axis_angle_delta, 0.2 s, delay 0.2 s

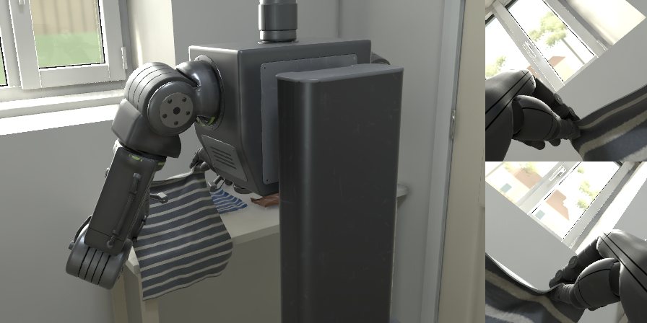R 602 -99 987, 84 15 -52, 51 9 86, 0, tips 13 34 105, 20 41 105, 4 41 106, -11 39 102, -23 40 92. L 602 114 987, 85 -12 -52, -51 7 -85, 0, tips 12 -36 105, 18 -44 106, 2 -39 106, -11 -38 102, -24 -40 92. Base. Camera -681 532 1420, 82 -50 -29, -53 -85 -3

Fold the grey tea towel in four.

right position: 4.5 0.0 -1.1; rotation: -0.20 0.98 0.02 3.1; thumb: 0.2 2.4 -1.1; index: -0.4 -1.3 -0.6; middle: 0.0 -0.8 -0.4; ring: 0.0 0.0 0.0; little: 0.0 0.0 0.0
left position: 4.5 0.0 -1.1; rotation: 0.19 0.98 -0.02 2.7; thumb: 0.4 -2.6 -1.1; index: -0.1 1.6 -0.7; middle: 0.2 0.7 -0.4; ring: 0.0 0.0 0.0; little: 0.0 0.0 0.0
base: 0.0 0.0 0.0
